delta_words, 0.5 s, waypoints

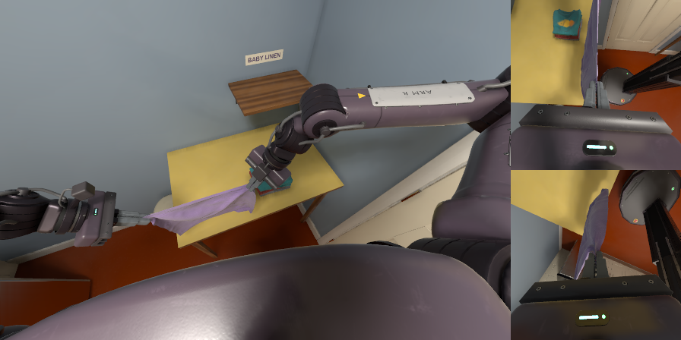R -11 448 241, -46 88 -12, 69 27 -67, 2. L -296 450 142, 58 79 20, 33 0 -94, 2. Base. Camera 841, 0 83 56, 100 0 0

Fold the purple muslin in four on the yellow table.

R left 2 down 2 away 4 tipright 1 close 2 L left 2 down 2 away 5 tipaway 0 close 2 B499500500
